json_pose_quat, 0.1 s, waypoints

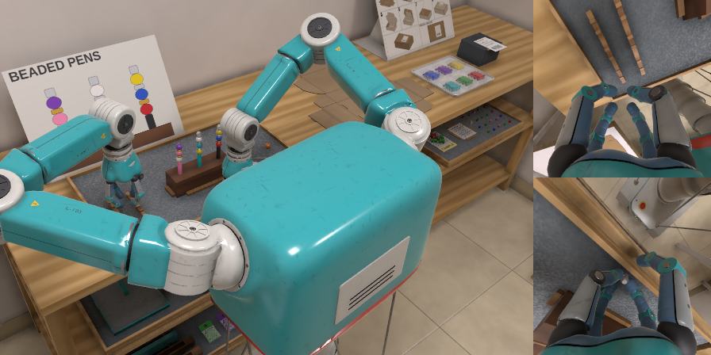R 348 -61 32, 0 -1 -100, 6 100 0, 9, tips 0 -7 123, 35 0 123, 0 16 123, -19 0 123. L 406 212 129, -1 -1 -100, 28 -96 1, 24, tips 0 19 123, 19 0 123, 0 -19 123, -19 0 123. Base. Camera -418 564 930, 56 -52 -65, -65 -76 6
{"right": {"position": [0.348, -0.061, 0.032], "rotation": [0.002, 0.028, 1.000, -0.002], "gripper": 0.009, "thumb": [0.000, -0.007, 0.123], "index": [0.035, 0.000, 0.123], "middle": [0.000, 0.016, 0.123], "ring": [-0.019, 0.000, 0.123]}, "left": {"position": [0.406, 0.212, 0.129], "rotation": [0.006, 0.990, 0.143, -0.004], "gripper": 0.024, "thumb": [0.000, 0.019, 0.123], "index": [0.019, 0.000, 0.123], "middle": [0.000, -0.019, 0.123], "ring": [-0.019, 0.000, 0.123]}, "base": [0.000, 0.000, 0.000]}

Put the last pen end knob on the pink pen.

{"right": {"position": [0.349, -0.061, 0.032], "rotation": [-0.002, 0.024, 1.000, -0.002], "gripper": 0.000, "thumb": [0.000, -0.003, 0.121], "index": [0.035, 0.000, 0.124], "middle": [0.000, 0.014, 0.123], "ring": [-0.018, 0.000, 0.124]}, "left": {"rotation": [0.005, 0.990, 0.138, -0.005], "gripper": 0.025, "index": [0.019, 0.000, 0.124]}}
